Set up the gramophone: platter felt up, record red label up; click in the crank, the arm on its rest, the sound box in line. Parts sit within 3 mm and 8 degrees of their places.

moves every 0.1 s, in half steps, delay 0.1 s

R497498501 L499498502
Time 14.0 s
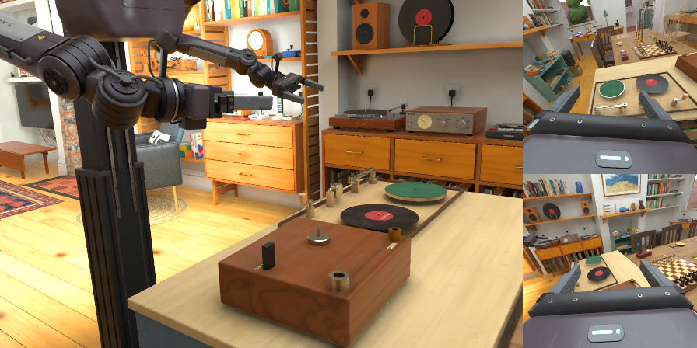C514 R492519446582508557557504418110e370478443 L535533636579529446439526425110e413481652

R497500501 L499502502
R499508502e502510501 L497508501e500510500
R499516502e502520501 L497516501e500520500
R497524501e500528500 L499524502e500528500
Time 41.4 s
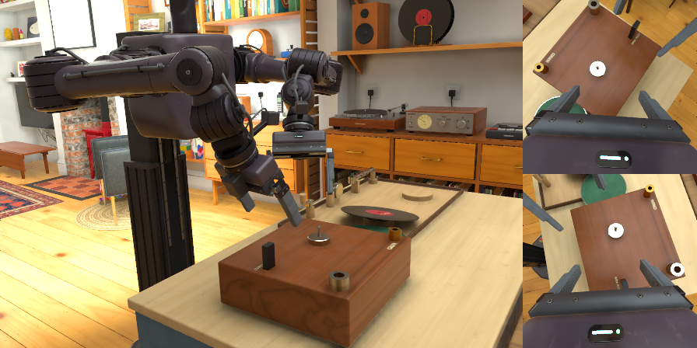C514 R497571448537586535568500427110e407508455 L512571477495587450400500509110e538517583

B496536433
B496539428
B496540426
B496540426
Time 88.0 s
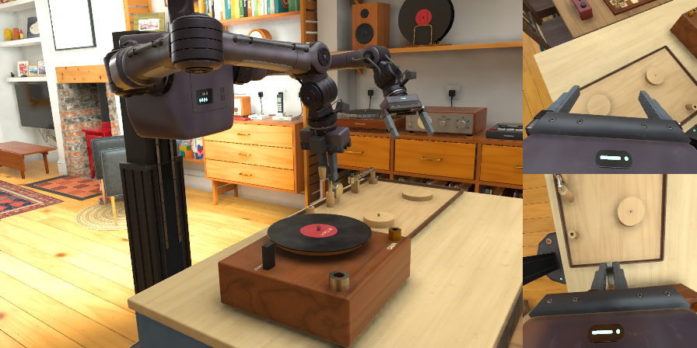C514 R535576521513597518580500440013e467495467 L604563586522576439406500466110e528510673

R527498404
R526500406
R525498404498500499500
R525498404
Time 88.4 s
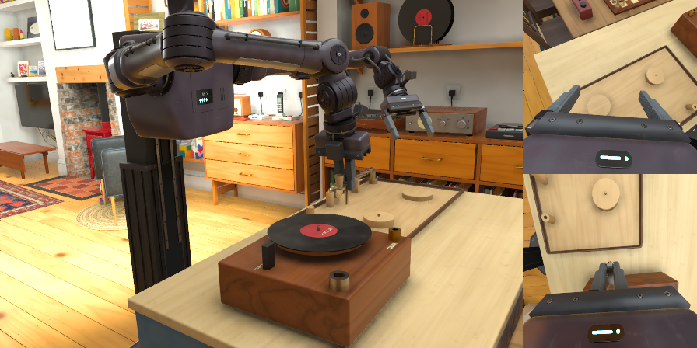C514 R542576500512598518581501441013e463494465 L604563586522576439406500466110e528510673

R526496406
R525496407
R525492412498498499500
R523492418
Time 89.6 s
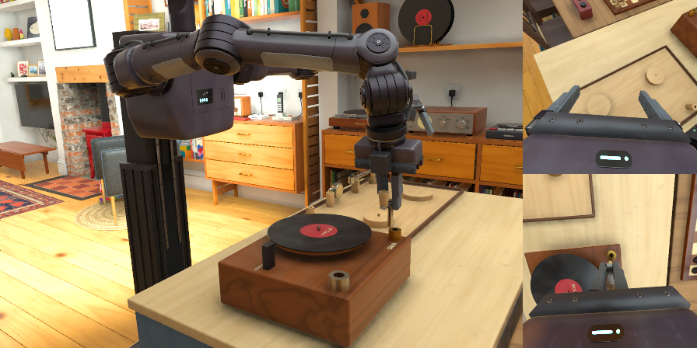C514 R555573459512598517581500442013e477495478 L604563586522576439406500466110e527510673

hold
hold
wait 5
R491500504
hold
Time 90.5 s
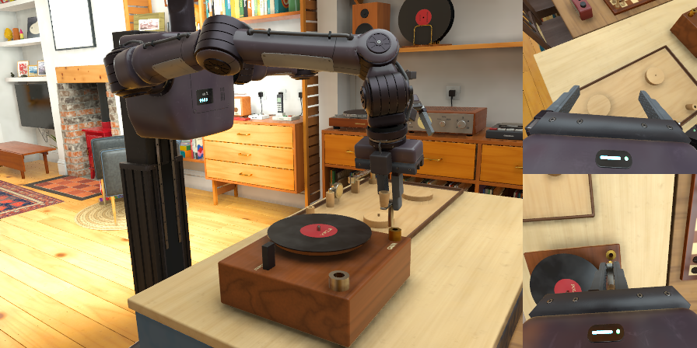C514 R555574459512598517581500442013e477495478 L604563586522576439406500466110e528510673

R492498502
hold
hold
R498502506
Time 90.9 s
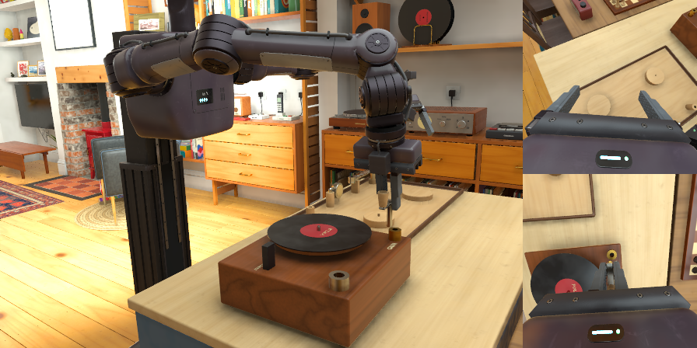C514 R554573459512598517581500442013e476495478 L604563586522576439406500466110e528510673

R504504509501498498500
R507506511
R509508513498498499500
R504508509
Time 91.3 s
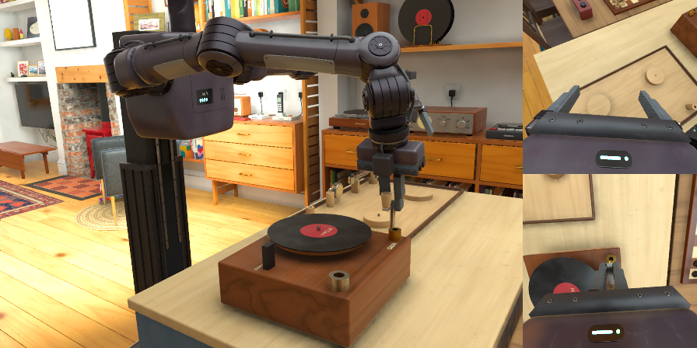C514 R557575461512598518582500443013e478496479 L604563586522576439406500466110e528510673

R497508505
R494508501
R493510500
R492508502
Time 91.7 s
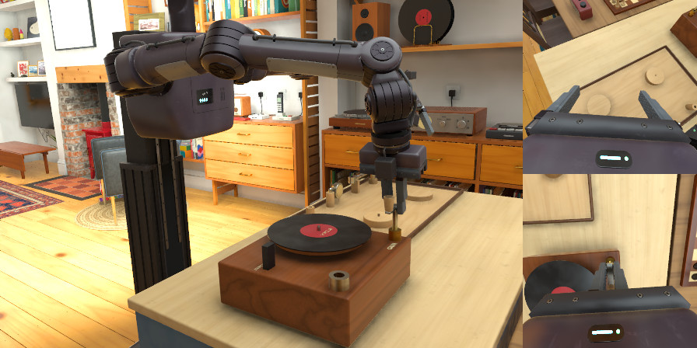C514 R558577462512598517582500443013e479498481 L603563586522576439406500466110e528510673

R493506503
hold
hold
hold
R493510500
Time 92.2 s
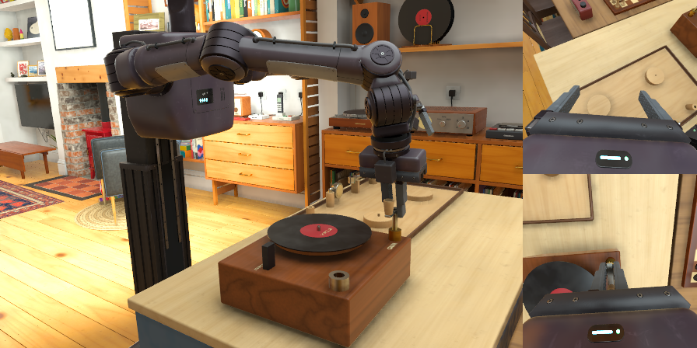C514 R558578462512598517582500443013e479498481 L604563586522576439406500466110e528510673

R493520500
R493522503
R493520503
R492524502
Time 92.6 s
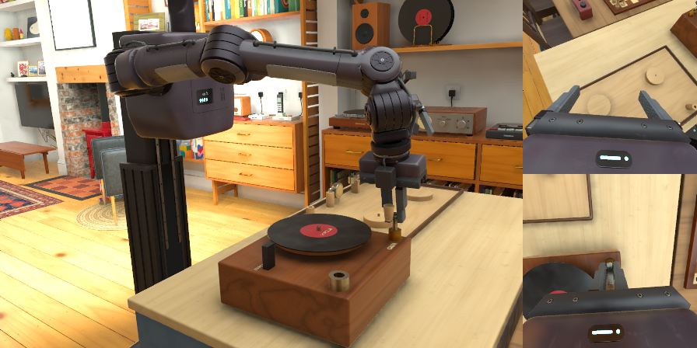C514 R558581462512598517582499443013e479500480 L604563586522576439406500466110e528510673

R492530502
R492534502
R492532502
R492526502
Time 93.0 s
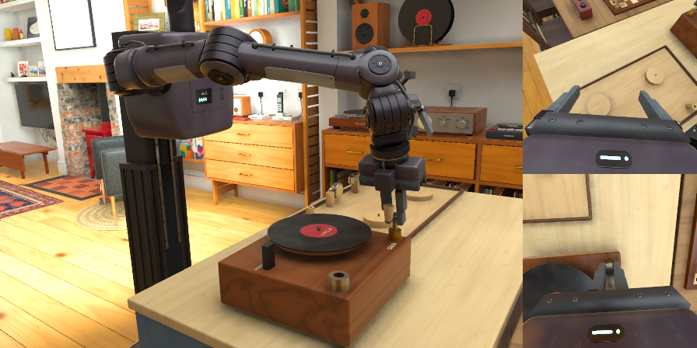C514 R558583462513598517582499443013e479501481 L603563586522576439406500466110e528510673

R492522502
hold
hold
R492516502
R492512502
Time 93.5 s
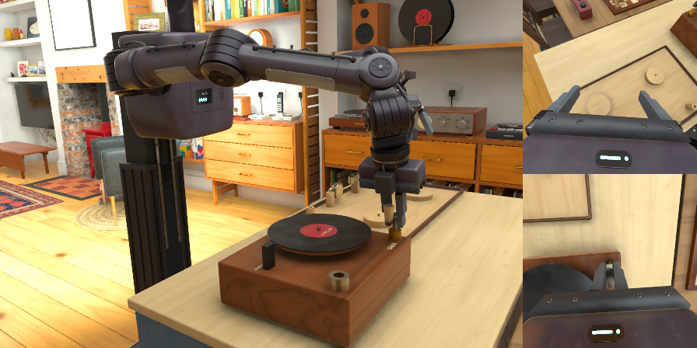C514 R558583462513598517582499443013e479502481 L603563586522576439406500466110e528510673

R492508502
R492502502
R492498502
R492494502
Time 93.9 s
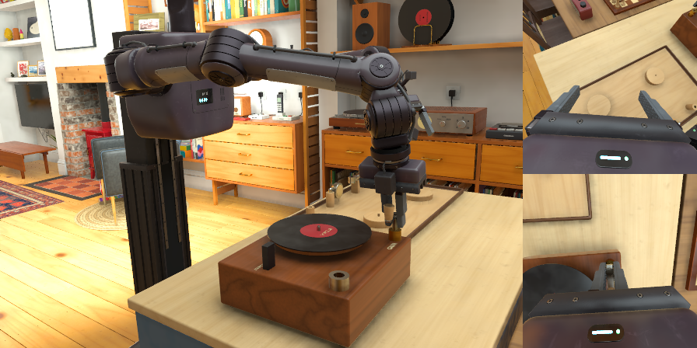C514 R558583462513598517582499443013e479501480 L604563586522576439406500466110e528510673

hold
hold
hold
hold
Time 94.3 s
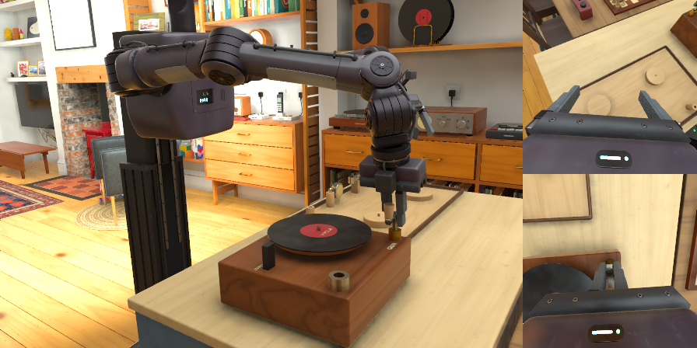C514 R558583462512598517582499443013e479501480 L604563586522576439406500466110e527510673

R492502502
R492506502500500500510
R493504503500500500505
hold
hold
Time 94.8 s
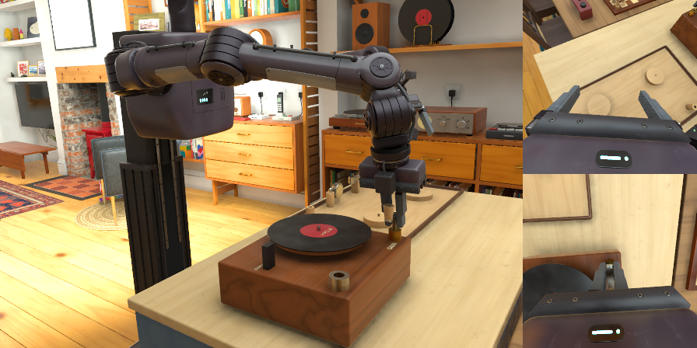C514 R558583462512598517582499443013e479501480 L604563586522576439406500466110e527510673

hold
R493500500
R493498500
R494492501
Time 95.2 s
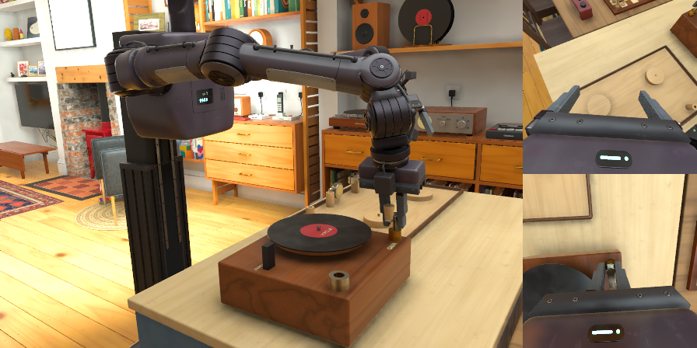C514 R557584462512598517582500443018e479501480 L604563586522576439406500466110e528510673

R494486501
R494480501
R493474500
R493474503
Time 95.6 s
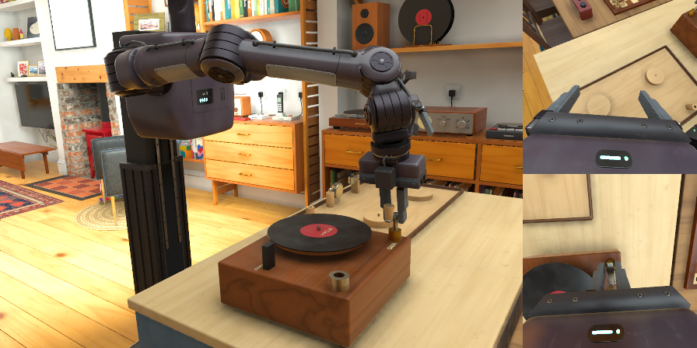C514 R558580462512598517582499443018e479500480 L604563586522576439406500466110e528510673

R497478505
R499486509
R499494509
R498498506
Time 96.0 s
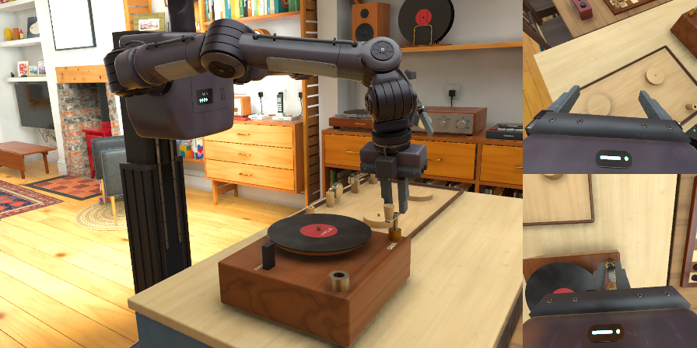C514 R558576463512598517582499443018e479497481 L604563586522576439406500466110e528510673

hold
hold
R492500502500500500483
hold
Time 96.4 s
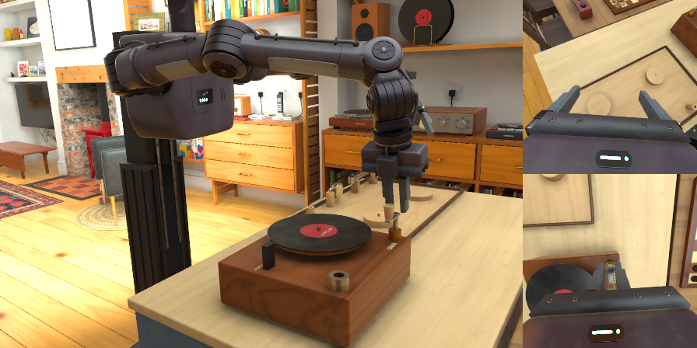C514 R559576463512598517582499443018e480497482 L604563586522576439406500466110e528510673

R493498500
hold
hold
hold
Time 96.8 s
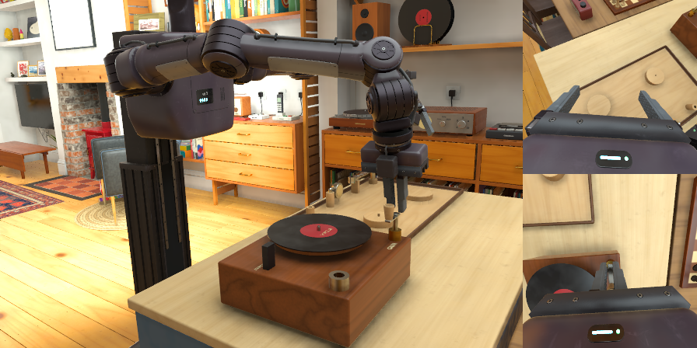C514 R559576463512598517582500443003e479497482 L604563586522576439406500466110e528510673

hold
R493506503
R493512503
R493514500
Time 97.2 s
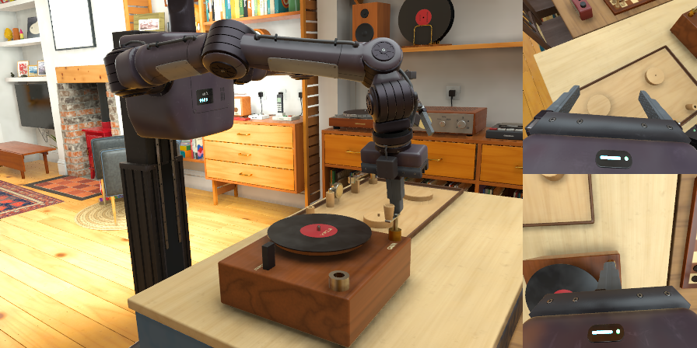C514 R559577463512598517582499443000e479497482 L604563586522576439406500466110e528510673

R493518500
R493524500
R493530500
R493536500
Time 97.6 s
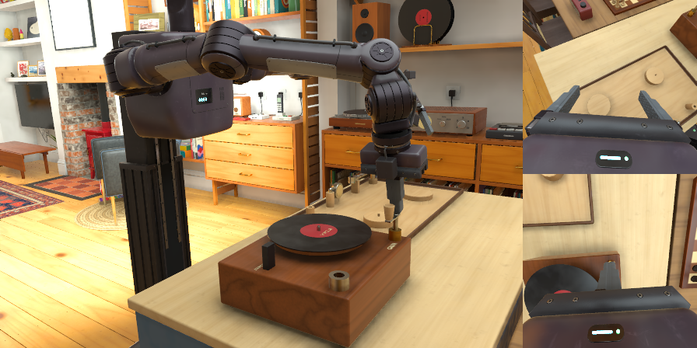C514 R559577463513598516582498443000e480498482 L603563586522576439406500466110e528510673

R493540500
R494542501
R494546501
R494550501
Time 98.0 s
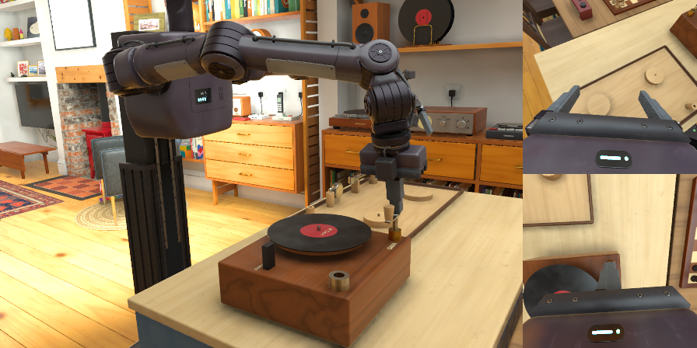C514 R559577463514598516582498443000e480499482 L603563586522576439406500466110e528510673

R493552500502500504500
R500504496500500500510
R500504496500500500505
hold
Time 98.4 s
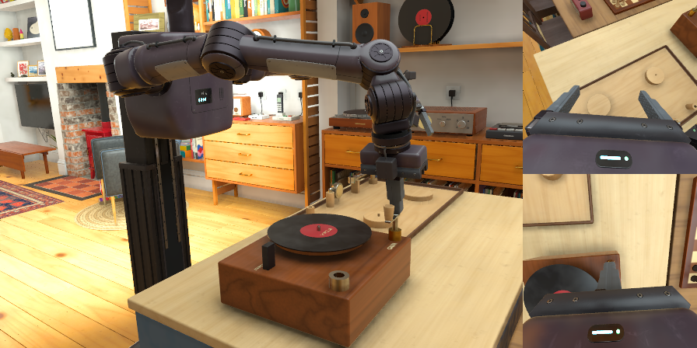C514 R559577463513598516582498443000e480498482 L604563586522577439406500466110e528510672

L493494503
hold
R492502505
hold
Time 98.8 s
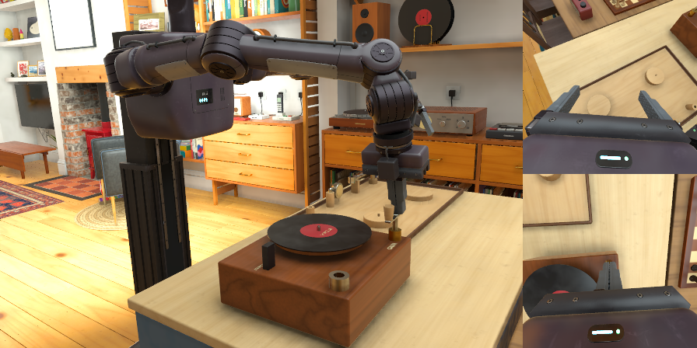C514 R559577463514598516582498443000e479498481 L603563586522576439406500466110e528510673

R494500501
R493498503
R492496505
R491496504
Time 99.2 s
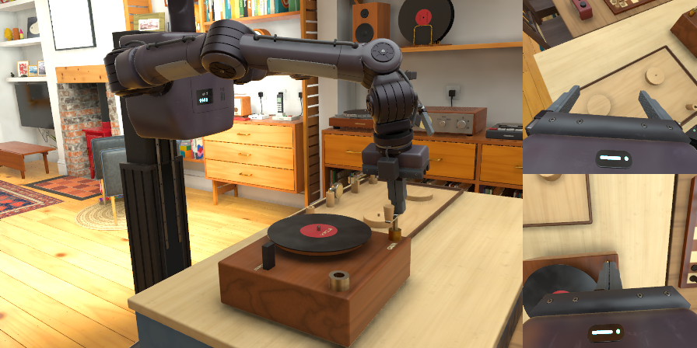C514 R559577463513598516582498443000e479497481 L604563586522576439406500466110e528510673

R491496504502500501521
R492498502502500504500
R493498500
R490500496
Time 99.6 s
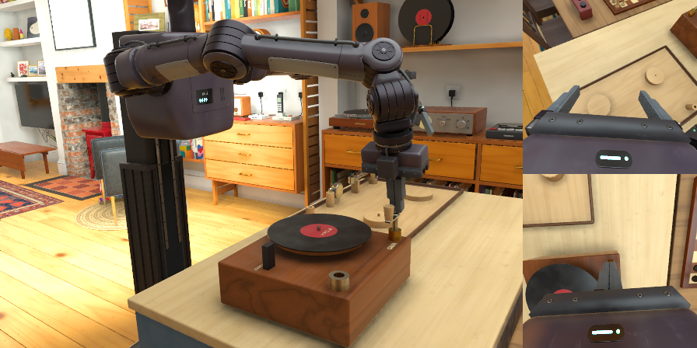C514 R559577463512598517582500443000e480497482 L603563586522576439406500466110e528510673

R487504494
R487510494
R489514495
R493518500
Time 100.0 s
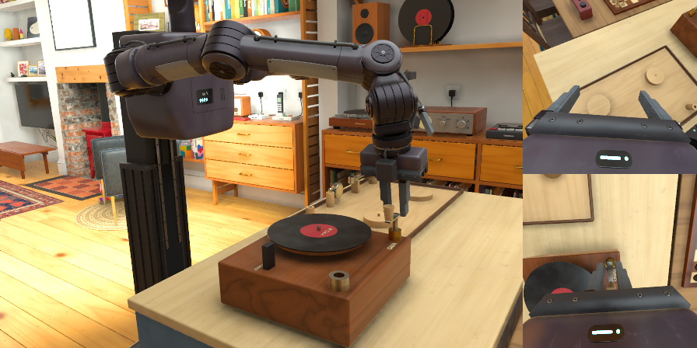C514 R558578462512598517582500443021e479498481 L603563586522576439406500466110e528510673

R494516501
R494512501
R494506501
hold
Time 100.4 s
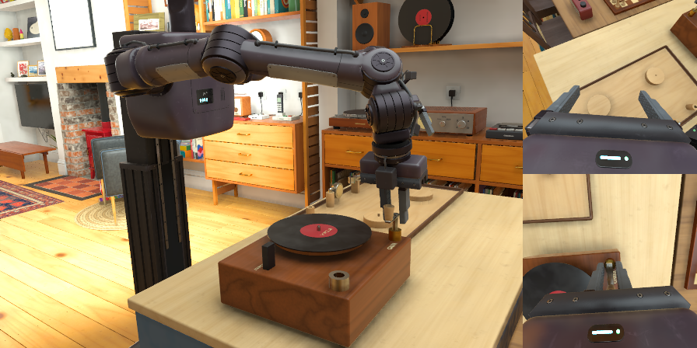C514 R558581462512598517582500443021e480500481 L604563586522576439406500466110e528510673

hold
R493500500500500500479
hold
hold
hold
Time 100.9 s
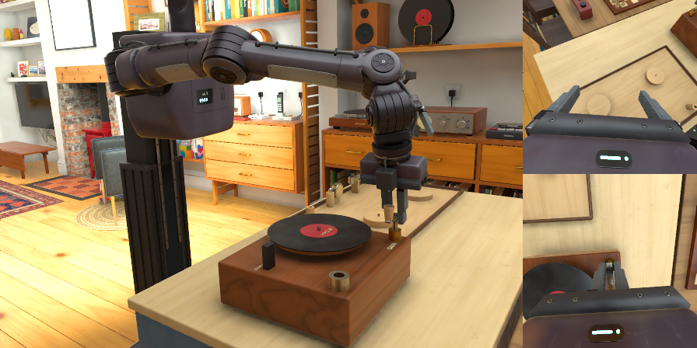C514 R558582462511598517582500443013e480500482 L604563586522576439406500466110e528510673

hold
hold
R494498501
R494496501
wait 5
R494498501
R494500501500500500518
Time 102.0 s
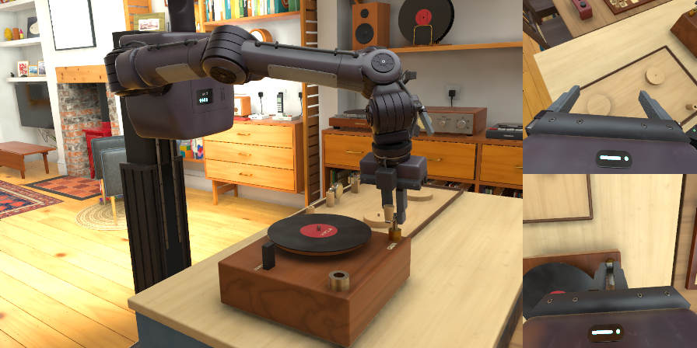C514 R558582462511598517582500443013e480500481 L604563586522576439406500466110e528510673

R494502501
hold
hold
hold
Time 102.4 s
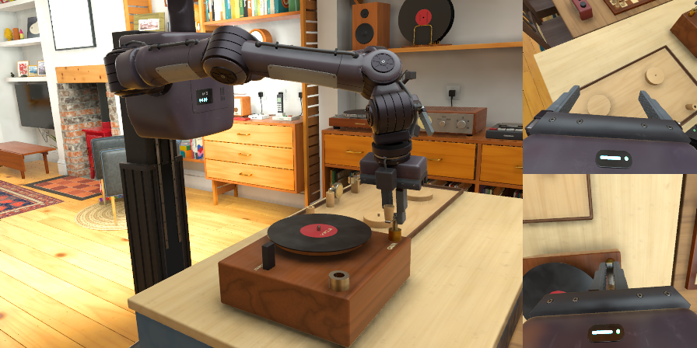C514 R558582462511598517582501443013e480500482 L603563586522576439406500466110e528510673

hold
hold
hold
hold
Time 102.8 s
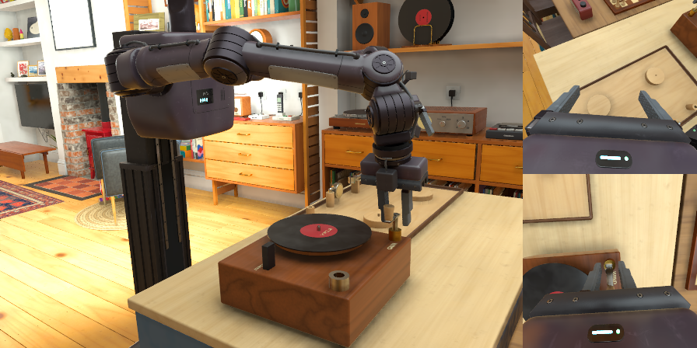C514 R558582462511598517582501443031e480500482 L604563586522576439406500466110e528510673

hold
R493490500
R493480500
R491464499
R489452498
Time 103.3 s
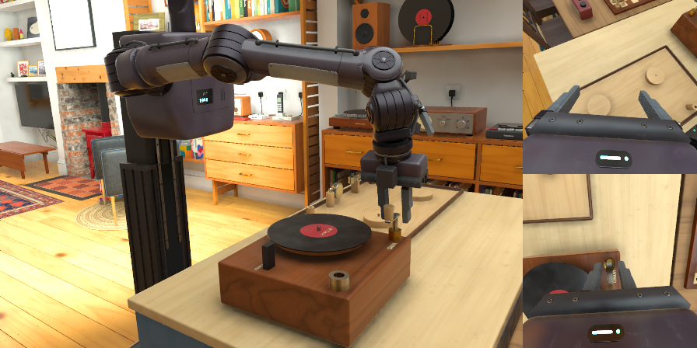C514 R558580462511598517582501443031e480499482 L604563586522576439406500466110e528510673

R490444496
R491446499
R493458500
R493472500
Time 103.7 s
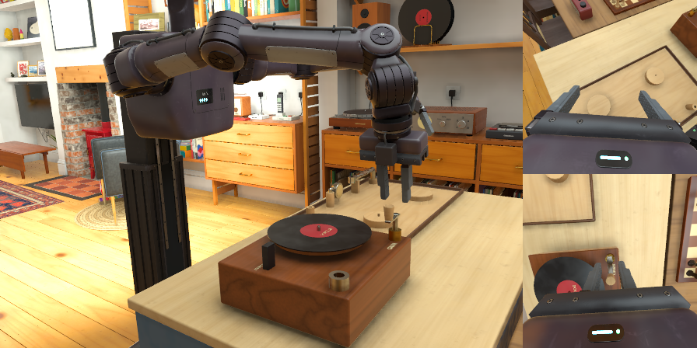C514 R557569461511598517582500443031e479493482 L603563586522576439406500466110e528510673

R493486500
hold
hold
hold
hold
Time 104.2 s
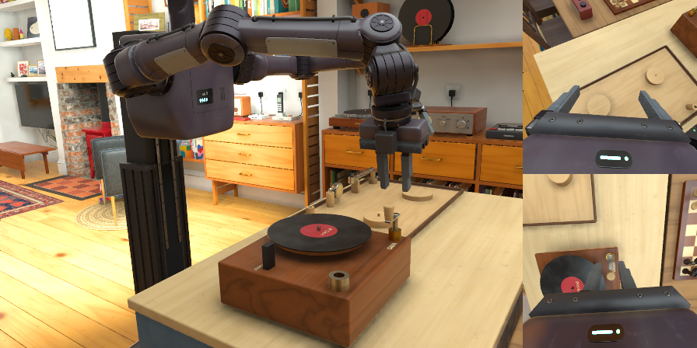C514 R557565461511598517582501443031e479491483 L604563586522576439406500466110e528510673

B500502500
B501509501
B503519502
B504528504
B505537505
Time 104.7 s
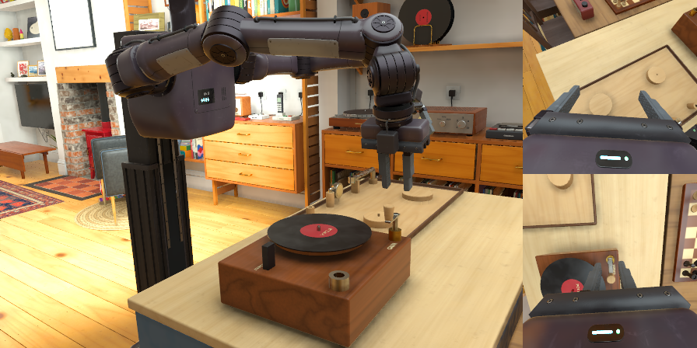C514 R559565463512598518582501443031e482491486 L605562589522577440406501466110e530510676

B506544506
B507549506
B508553506
B508555507
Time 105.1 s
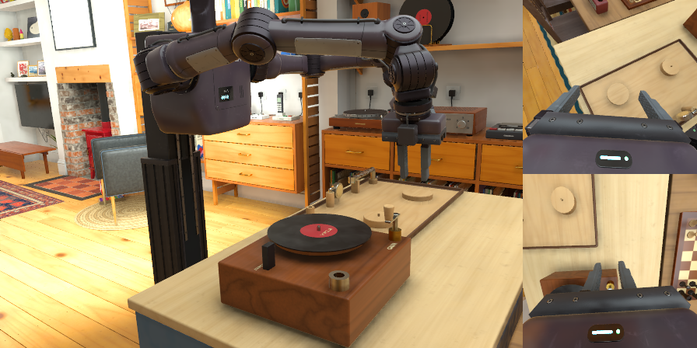C514 R573565481511598518583501445031e495491502 L617563607523576440407500464110e540510693

B508555507
B508554507
B507551506
B506546506
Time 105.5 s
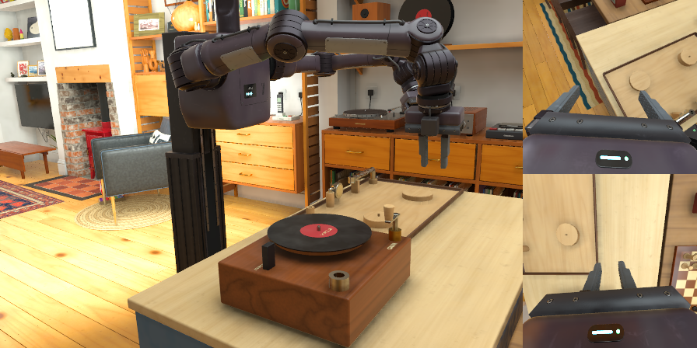C514 R591565504510598518585501447031e512491523 L632563631524576440407500463110e553510715

B506540505
B505533504
B504525503
B502516502
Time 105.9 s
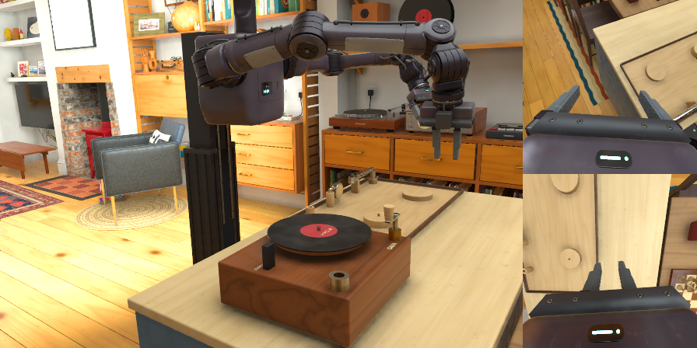C514 R604565521510598518585501448031e524491538 L643563649525576440408500461110e562510731

hold
hold
hold
hold
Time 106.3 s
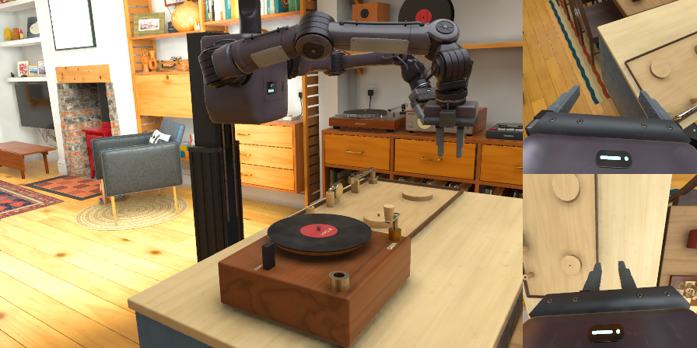C514 R606565525510598518586501448031e527491542 L645563653525576441408500461110e564510735

hold
hold
hold
hold
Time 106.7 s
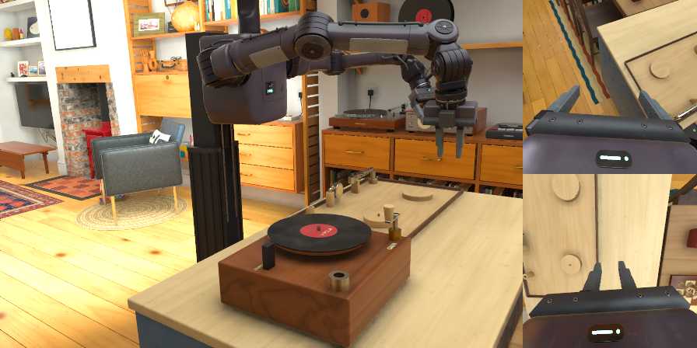C514 R606565525510598518586501448031e527491542 L645563653525576441408500461110e564510735

hold
hold
R491502514
R489506529501500498500e485490479
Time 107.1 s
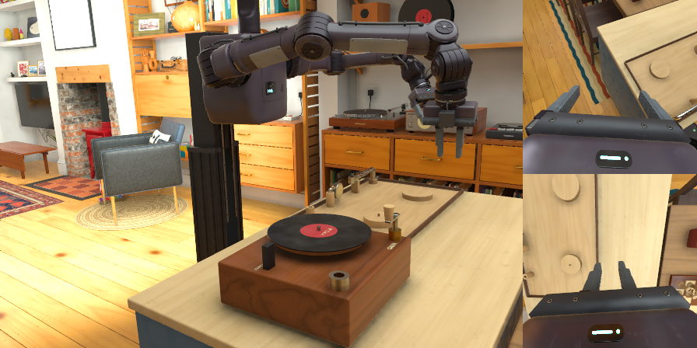C514 R606565525510598518586501448031e527491542 L645563652525576441408500461110e564510735

R483512546504502498500e473486464
R478516564505502496500e471494460
R475520581505502496500e472506461
R475522593508502495505
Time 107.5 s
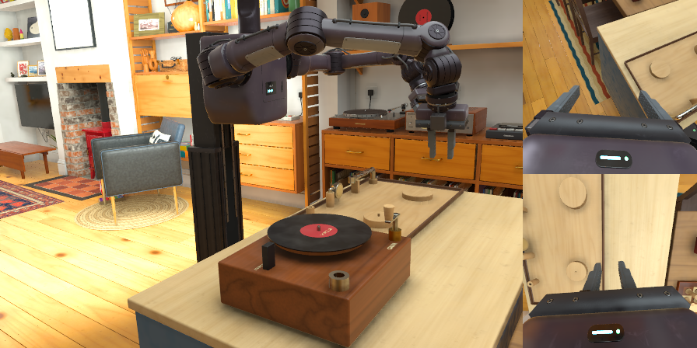C514 R604568535512597520585500448031e520488534 L645563652525576441408500461110e564510735

R475524600508502495500
R476524598508502495510
R476522598508502495500
R476524598508504495500
